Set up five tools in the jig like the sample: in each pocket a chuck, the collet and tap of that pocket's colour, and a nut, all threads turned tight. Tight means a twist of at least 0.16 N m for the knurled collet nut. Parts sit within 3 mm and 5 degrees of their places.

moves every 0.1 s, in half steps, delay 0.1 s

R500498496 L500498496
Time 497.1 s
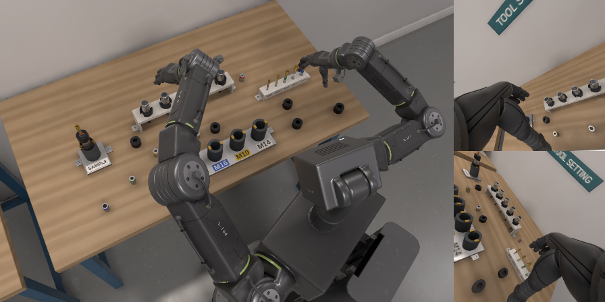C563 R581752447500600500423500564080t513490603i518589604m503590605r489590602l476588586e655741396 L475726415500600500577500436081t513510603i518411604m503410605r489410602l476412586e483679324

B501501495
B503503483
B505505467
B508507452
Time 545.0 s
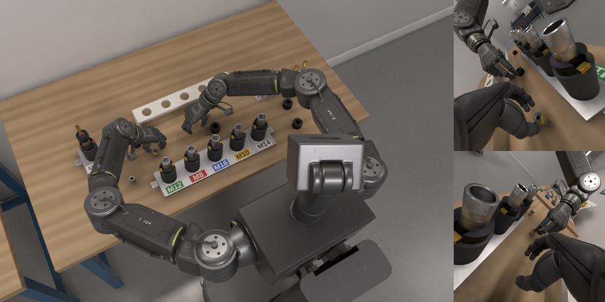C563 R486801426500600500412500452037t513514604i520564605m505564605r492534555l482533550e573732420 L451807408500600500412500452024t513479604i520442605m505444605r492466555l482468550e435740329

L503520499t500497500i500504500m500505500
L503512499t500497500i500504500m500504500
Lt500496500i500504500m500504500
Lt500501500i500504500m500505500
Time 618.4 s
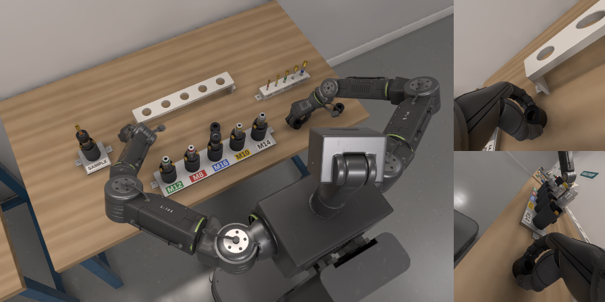C563 R580814441500600500403500477030t512516604i520559605m505559605r492533553l482533548e652729412 L432814419500600500568500427030t512485604i521443606m505442605r492466553l482467548e445734334

R499458497500494500500r500500498 L500464496500502500500r500500498l501500498
R496426495500488500500r500500498l500500498 L503434495500504500500t501487498i498509498m500505499r500500498
R488396492500480500500r500500498l500500498 L506408492500510500500t502489498i498507498m500504499r500500498l500500498
R477376488500474500500 L511390488500514500500t502488498i499508498r500500498l500500498e481444466
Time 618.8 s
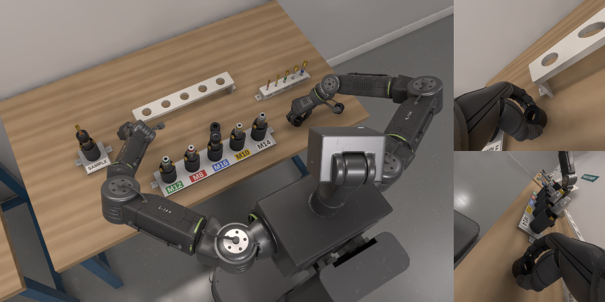C563 R579804440500600500404500472030t512516604i520559605m505559605r492533551l483533546e654726411 L432806418500600500567500426030t512486604i520443606m505442605r492466551l483467546e444730331

R463370484500470500500r500500498l500500498e501480503 L514382482500516500500t502487498i499509498m500505499r500500498e481440461
R447374476500468500500e476462517 L522382475500516500500t502485497m500506498r500500498l500499498e485440454
R434382471500468500500e461454527 L530386468500516500500t502484497i498510497e485446450
R420392464500468500500 L539392459501516498500r499499498e486450444
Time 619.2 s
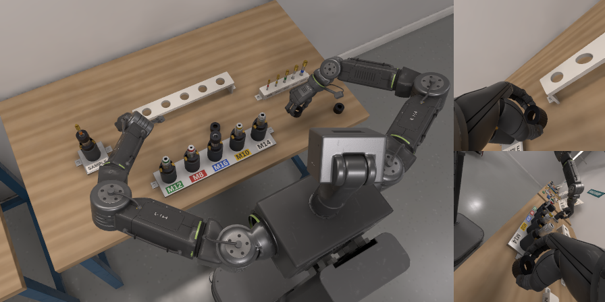C563 R572784438500600500410500456030t512516604i520559605m505559605r492533549l482533544e652721412 L435787415499600500560500420030t513486604i521443606m505442605r492467549l482466544e441721324

R407404457500468500500r500501499l500501499 L548400450501516498500l500499499
R397418452500468500500 L557410441498516499500
R390430451500468500500e406460544 L563418433498516499500
R385444448500470500500 L569430425498516499500r500499499
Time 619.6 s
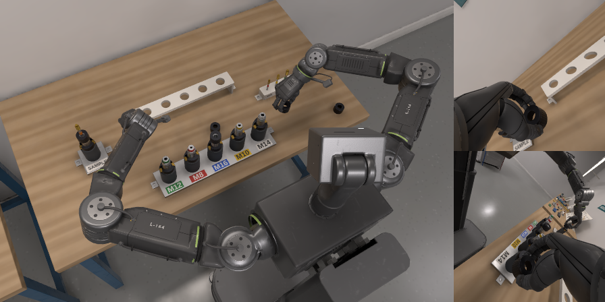C563 R556770431500600500420500440030t512516604i520559605m505559605r492534548l482534543e641714419 L443772407499600500553501415030t513486604i520443606m505442605r491466547l482465543e439714313

R381456446500470500500r499501499l500501500 L576444422498516499500
R376468444499470502500 L580458417498518499500
R374480443499468502500e367488529 L582474414498518499500
R385494448499470502500e376494520 L576490422498516499500
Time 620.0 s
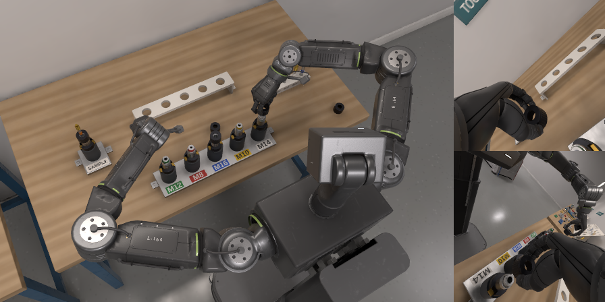C563 R536764422501600500431500427030t512516604i520559605m505559605r491535547l482534543e621710425 L456765394499600500545501411030t513486604i520443606m505442605r491465547l482465543e438713302

R407510457499476502500e395502512 L561510437498512499500
R438522471499484502500 L541520458499508497500
R468526484 L525524477
R488522494 L514520489
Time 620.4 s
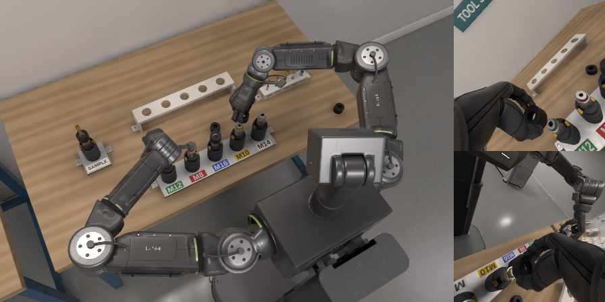C563 R523767417501600499440500420030t512516604i520559605m505559605r491535547l482535543e607711427 L463767386500600500540500408030t513486604i520443606m505442605r491465547l482465543e437715297

R499514497
R503506499502500501500 L504506497
hold
hold
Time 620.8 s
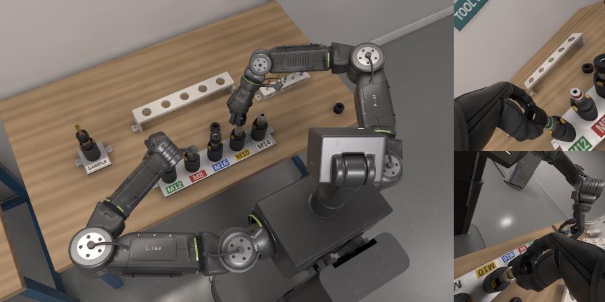C563 R523769417500600500440500420030t512516604i520559605m505559605r491535547l482535543e607712427 L464769386500600500540500408030t513486604i520443606m505442605r491465547l482465543e437716297

L503498499
hold
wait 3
R505500498
L504498500
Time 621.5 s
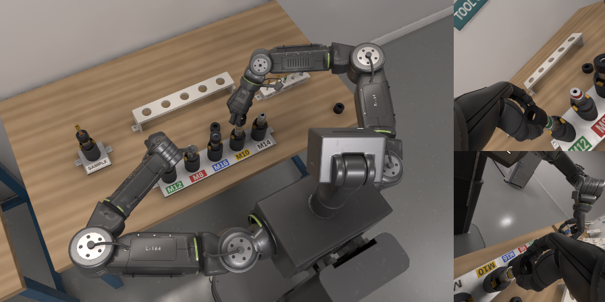C563 R523769417500600500440500420030t512516604i520559605m505559605r491535547l482535543e607712427 L464769386501600500540500408030t513486604i520443606m505442605r491465547l482465543e437716297

hold
R503498499
hold
hold
R502512496501500503500 L503512499
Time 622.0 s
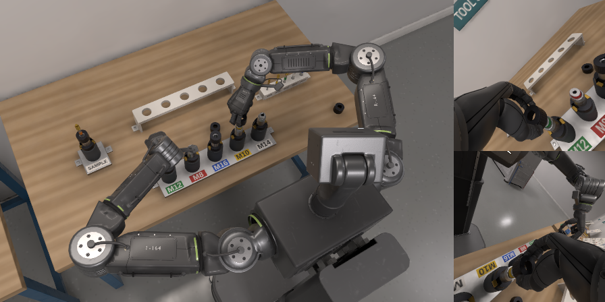C563 R523769417500600500440500420030t512516604i520559605m505559605r491535547l482535543e607712427 L464769386501600500540500408030t513486604i520443606m505442605r491465547l482465543e437716297

R500526496500500504500 L502526501
R502538496 L501536503498500499500
R502540496 L501540503e498506513
R501538498 L502536501
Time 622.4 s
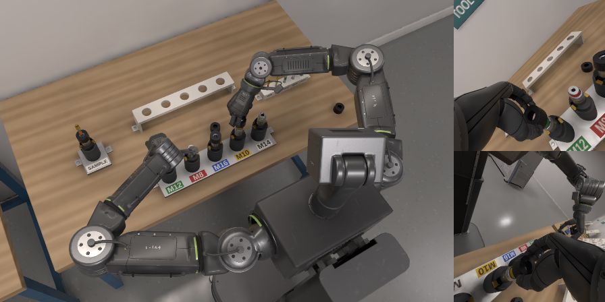C563 R523773417499600500440499420030t512516604i520559605m505559605r491535547l482535543e607715427 L464773386501600499540499408030t513486604i520443606m505442605r491465547l482465543e437717299

R502532496 L501532498
R504524497 L502524496
R504516497502506501500 L502516496500508500500
R503510499502542501500e519484498 L505510498500546500500
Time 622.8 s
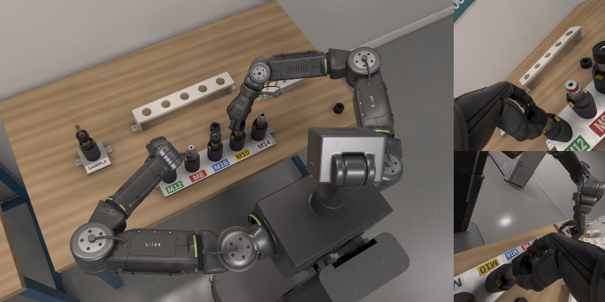C563 R523778416498600500440499420030t512516604i520559605m505559605r491535547l482535543e607718428 L464778386501600499540499408030t513486604i520443606m505443605r491465547l482465543e437718299

R501504498502582501500e539454493 L505506498500590500500
R501502498500608500500 L505500498500618500500
R501500498499616502500e502382474 L505500498503626499500
R501500498498600504500 L504498502504608497500
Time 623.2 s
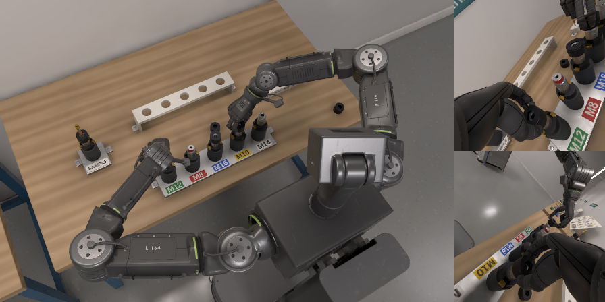C563 R523779417500600502412501453030t512516604i520558605m505559605r491535547l482535543e611707426 L464779386500600497493497400030t512485604i520443605m505442605r491465547l482465543e437718295

R501498498498574504500 L502498501505580498500
R503498499498552504500t503517497r500501499l500501499e428382448 L502498501504558497500
R505500498499540502500e443420458 L504498500503546499500
R504500497498534499500 L504498500501540498500
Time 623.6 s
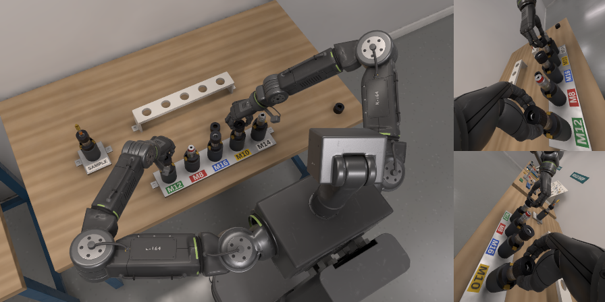C563 R522779417499600502400499493030t512515605i520558605m505558605r491535547l482535543e602687418 L464779386500600499450499413030t514486604i520443605m505443605r491465547l482465543e437719297

R504500497498532499500 L504500500500538500500t499484497i499509498r500499500
R504500497500534500500 L504498500500538500500
R503500499502536501500e540564532 L504498500500540500500
R503502499502558501500t505516497i499494499e536586534 L504500497500562500500
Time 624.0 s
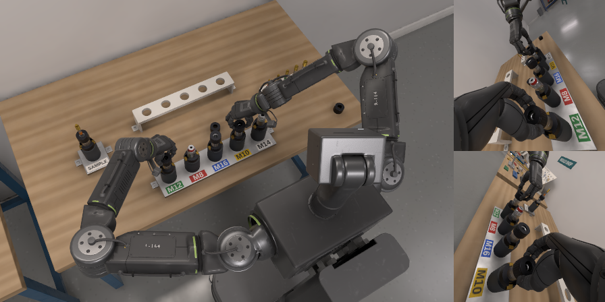C563 R522779416500600501401500511030t511516604i520558605m505559605r491536547l481535542e606692421 L464779386500600499432499426030t513486605i520444605m505443605r492464547l482465543e437720300

R502502501500590500500 L504500497500596500500e503504573
R503500504500618500500 L504500497500624500500
R501500503502632501500e432540510 L504500497501640498500e515496615
R500500500502636501500e395500491 L504500497501614498500
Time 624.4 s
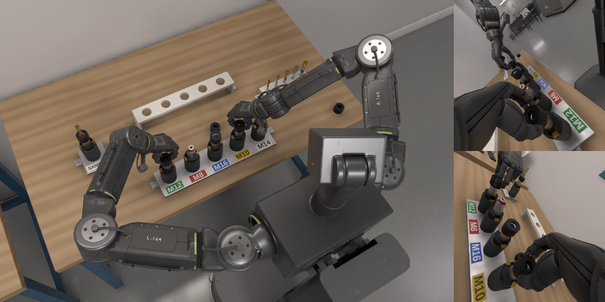C563 R523779417501600501418501557030t512516605i520559605m505559605r491536547l481535542e604702425 L465779386499600499404498471030t513486604i520443606m505443605r492464547l482465543e438720312

R501500498504636502500e365456465 L503498499501572498500
R501500498504608500500e380448459
R501500498504566500500
R503500499
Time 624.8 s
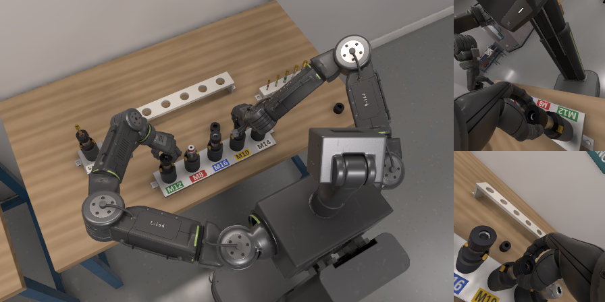C563 R522779417501600501472500596030t512516605i520559605m505559605r491536547l481535542e587696420 L465779385500600500401500511030t513486604i521443606m505443605r492464547l482465543e439719319

R504500500
hold
hold
hold
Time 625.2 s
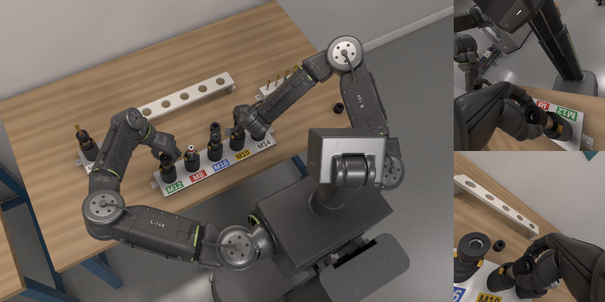C563 R523779417501600501480499598030t512516605i520559605m505559605r491536547l481535542e586695419 L465779385500600500401500512030t513486604i521443606m505443605r492464547l482465543e439719319

R503500499494500499500t503510498i499495499m500494498 L503500499500498504500t499489498i499506498m500503499e502490505
R504500500489492499500t501502500i500499500m500499500 L500500500501492507500t500498500i500501500m500501500e502480501
R502500501482460495500t500499500i500501500m500501500e542498510 L502500501499460515500t500501500i500499500m500499500
R502502501479424494500t500499500i500501500m500501500 L504502502498422521500t500502500i500499500m500499500
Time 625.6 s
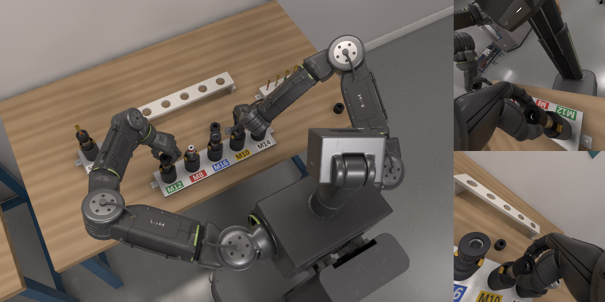C563 R523779417502600496474504596032t513515605i520560606m505560606r491536547l481535542e588695420 L465779386496600500400496505032t513487605i521442606m505442605r492464547l482465543e439717319

R500502500477392488500t500498500i500502500m500502500e571500514 L504502502496390525500t500502500i500499500m500498500
R498502499478374486500t499497500i500502500m500502500 L504502502493372523500t500503500i499499500m500498500
R496500498481366484500t499495500i500506500m500506500r500500501l500500501e551522515 L503500504489364521500t500505500i499493500m500493500r500500501l500500501
R495500497486362484500t500498500i500506500m500506500r500498505l501497503 L502500505486360518500t500502500i499491499m500493500r500503503l501502502e501476480
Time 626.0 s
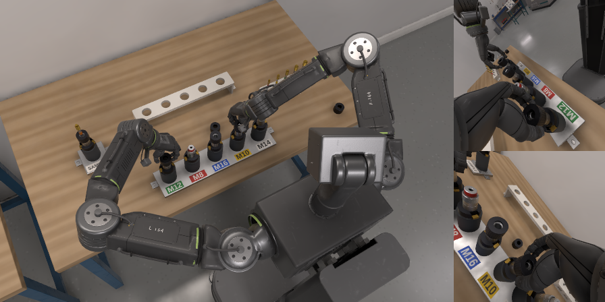C563 R523780417517598489423520560039t513512605i520564606m505564606r491536547l481536542e599696422 L464780386485598488419480444039t513490605i521438606m505438605r492464547l482465543e438712310

R495500497490362484500m501505499r500499504l500499503 L501500507486360513500t500499500i499493499r500502505l500502504
R496500495496360487500i500501500m501501500l501498505 L499500506488358510500i500498500m500498500r500501503l500501503
R498500495497360492500m500499500r500500502 L498498504493360505500i500501500r500500502l500500502e501498503
R502498492499360497500i500499500l500500503 L497498501496358503500r500500502l500500501
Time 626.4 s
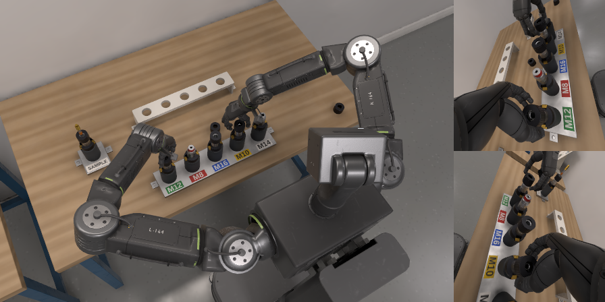C563 R522780417529595504405530489044t513511605i520568606m506568606r491534551l482533548e600703425 L464780386495595471483470406044t513489605i520432605m505433605r492466551l482467547e439709309

R505498491498360499500r500500502l500500501 L496498498500358500500l500500501
R506498492497360501500r500500502l500500502e478558509 L495498497502358501500r500500502l500500501
R508500493497362501500e465538502 L495498497502358501500r500500502l500500501e507488535
R507500495499362502500r500500502e458524499 L496498495502358501500l501500501e511480544
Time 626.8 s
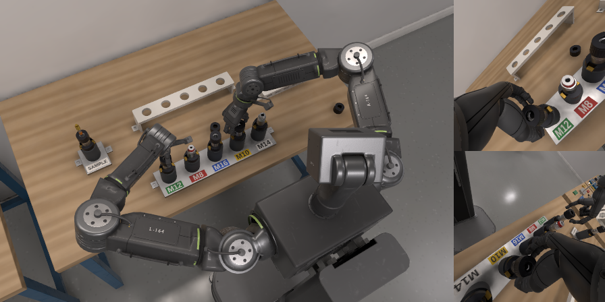C563 R523780416519595523441530425043t513511605i520567606m505567606r492534554l482533550e598712426 L464780386518595475555470422043t513489605i520433605m505433605r492466554l482467548e439709311

R507500495499360502500e448498492 L496498494501358503500r500500502l501500501e518468556
R508498497499368502500e443472484 L500498491499360502500l500500501e527452565
R508498497500404500500 L500498491499360502500l500500501e537438573
R505498498 L501498489499366502500l500500501e542436571
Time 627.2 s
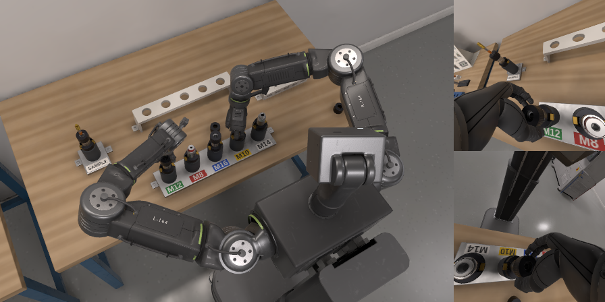C563 R523780416498596529504529404043t513511605i520567606m505567606r492534555l482533550e590710425 L464781386530595496594470484043t513489605i520433605m505433605r492466556l482467549e442703320

R504498497500478500500 L502498492498402504500e534452553
L502496496499444502500e523472534
hold
hold
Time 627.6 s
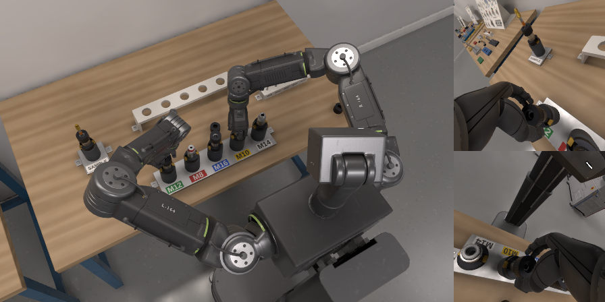C563 R523780416496596529513529405043t513511605i520567606m505567606r492534555l482533550e589709424 L464780386528596508592471524043t513489605i520433605m505433605r492466556l482467550e446696326

hold
hold
Rt500505500i500494500m500495500 L502498496t500495500i500505500m500505500
R503500499500502500500
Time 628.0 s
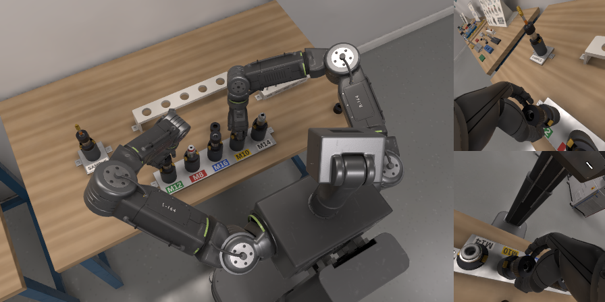C563 R523780416496596529513529405041t513512605i520566606m505566606r492534555l482533550e589709424 L463780386528596508592470525042t513488605i520434605m505434605r492466556l482467550e447696326

R503500499500504500500t500501500i500494500m500495500 L500500496500502500500t500495500i500505500m500505500
R504500497500506500500t500499500i500493500m500494500 L501500498500506500500t499500500i500505500m500505500
R502498496500516500500i500498500m500494500e503494499 L501498498500516500500i500505500m500499500
R501498498500532500500m500494500 L502498501500532500500t499499500i500501500m500501500
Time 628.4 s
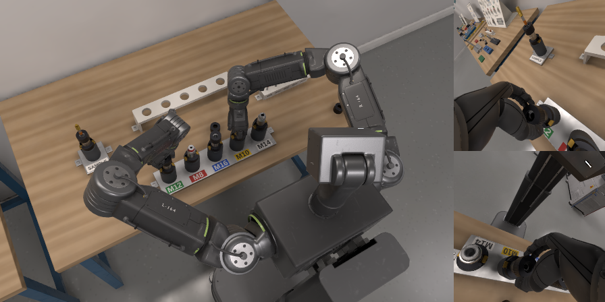C563 R523780416497596529510529405036t512511605i521560606m505560606r492534555l482533550e589709424 L463780385529596507593470522036t513487605i520439605m505438605r492466556l482467550e446696326

R497498501500570500500t501507499i499496499m500498499e518484500 L504498502500566500500t500492499i499502499m500503499r500500499
R496498503500608500500t501513498i499493498m500496498r500500498l501500498 L503500504500600500500t501486498i499504499m500506499r500500497l500500498
R496500503500636500500t502518497i499491498m500494497e530464498 L504500505500626500500t500490498i500504499m500504499l501500498e477526452
R495498504502650501500t502516497m500492497r500500498 L506498505502638501500t500490498i500505499e467552441
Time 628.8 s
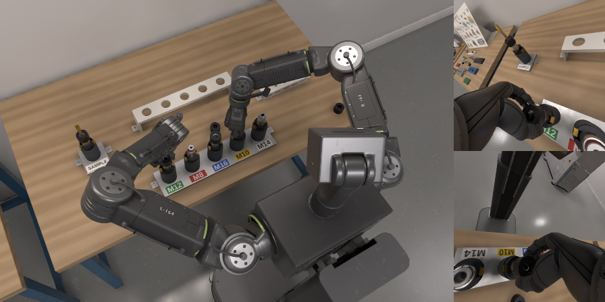C563 R523781416512596527463530412033t512514604i520559605m505560606r492534553l482533549e593705424 L463780386529595493593470478034t514485605i520439605m505439605r492466553l482467548e444698321

R495498504502656501500r500500498l501500498 L506498505502642501500t499489498m500505499r500500498l501499498e465570437
R499498506501658503500r500500498e523454489 L506498505502642501500t499488498i499506499m500506498r500500498l500500498e469576442
R501498507499658502500r500500498l500500498e526480497 L505500503502642501500t500486498i499507499m500507498r500500498l500500498
R503498508498658504500e524496501 L506500501502642501500t500485497r500500498l500500498
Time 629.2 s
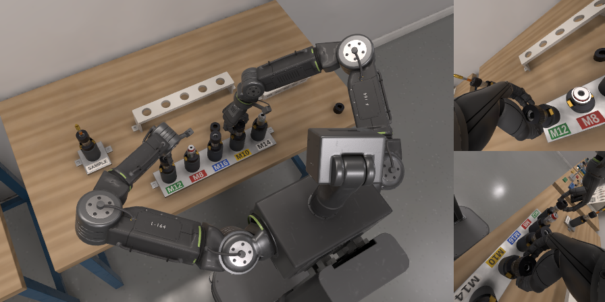C563 R522781417529595509409531472033t511514604i521559605m505560605r492534551l483533547e596697422 L464780386515595474549470418033t514485605i520439605m505439605r492467551l482467546e439708312

R504498506501658503500t504514498r500500498l500500498e513502502 L509498500502642501500r500500498
R505498507501658503500 L509498500501642498500t499485497r500500498l500500498
R506498505502658501500 L508498497501644498500r500499498l500499498
R507498504502658501500i498490498r500501498l500501498 L509498496501644498500
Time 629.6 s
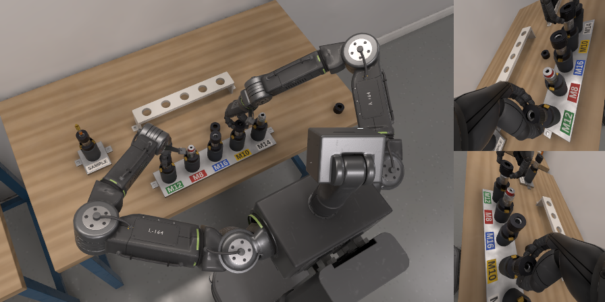C563 R522781417525595483420530552033t512515604i521560606m505561605r492534549l482533545e597696422 L464780386492595471475470408033t514485605i520439605m505439605r492466549l482466544e438711309

R510498503503658499500 L509498496501644498500
R511500501503658499500e444486483 L508498493501644498500e503516538
R510500498503658499500e438488480 L506498492501644498500t498485497r499499499l500499499e505506547
R511498496503658499500r500501499l500501499e434484475 L506498492499644497500e510500552
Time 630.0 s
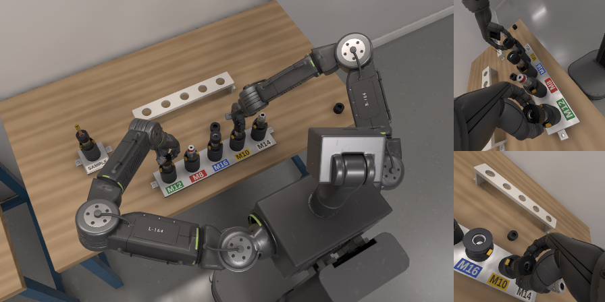C563 R523781418502595470490530595033t513515604i520560606m505561605r492535548l482534543e590693419 L464780386474595486416470454033t514484605i520439605m505439605r492465548l482465543e438714313

R510498494501658498500e436490476 L505500491498644499500e513496558
R509498491501650498500e445500481 L504500493498644499500e517476563
R506498492501608498500 L502500492498644499500e526456565
R505498494501562498500 L501498494497636501500e529448562
